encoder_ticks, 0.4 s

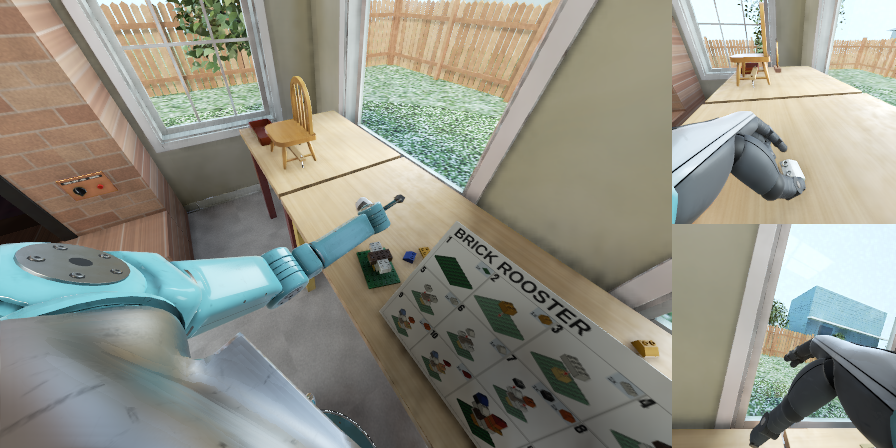R joints 31 13 13 128 -6 -78 41, 571 -393 313, 70 1 -71, 51 -70 50, 96, tips 15 -12 123, 21 106 124, 4 106 125. L joints 45 8 -22 61 -25 -60 116, 706 277 38, 62 -17 -76, -25 -97 0, 29, tips 15 -16 124, 15 -77 125, 7 -44 74. Torso joints 251. Base. Head 36 46. Camera 156 47 584, 56 41 -72, 59 -81 0
2399,2190,2200,3504,1977,1164,2514,96,15,-12,123,21,106,124,4,106,125,2557,2143,1796,2746,1765,1360,3365,29,15,-16,124,15,-77,125,7,-44,74,251,0,0,2048,2458,2573

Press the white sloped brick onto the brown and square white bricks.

2399,2190,2200,3504,1977,1164,2514,96,15,-12,123,21,106,124,4,106,125,2557,2138,1795,2707,1751,1391,3386,22,15,-21,124,15,-72,125,7,-44,74,251,0,0,2048,2458,2573
